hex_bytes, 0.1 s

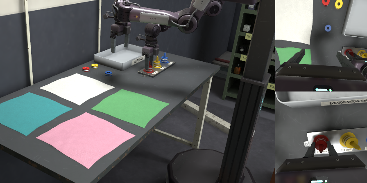R 113 631 1687, 0 100 0, 51 0 86, 39. L -52 487 1540, 0 100 0, 51 0 86, 110. Base. Camera 671, 3 43 90, 100 -8 0

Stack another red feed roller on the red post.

8067FA8028008008007CC800800800800800800000800800800
